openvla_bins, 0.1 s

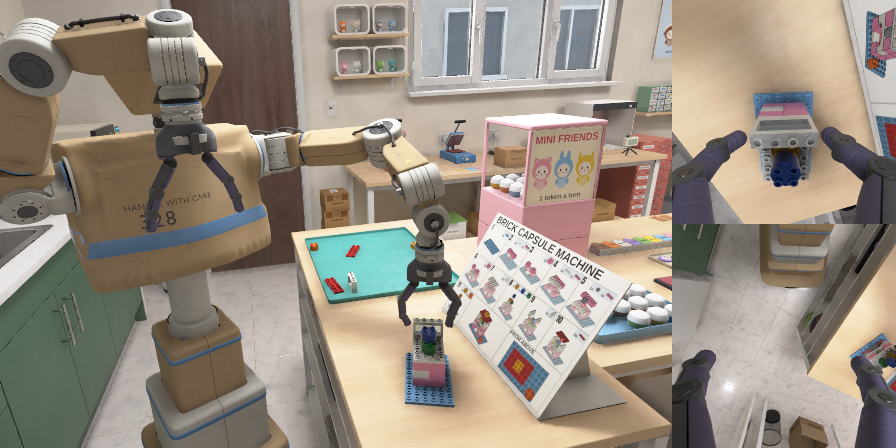R -229 -17 723, 4 94 33, 80 -23 56, 126, tips 0 -74 146, 0 74 147. L 201 210 954, 5 95 32, 99 0 -16, 72, tips 0 44 146, 0 -44 147. Base. Camera 629, -4 -94 -33

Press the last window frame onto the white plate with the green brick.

128 128 128 128 128 128 255 128 128 128 128 128 128 128 119 132 128 131 129 153 128 130 128 128 126 128 128 128 128
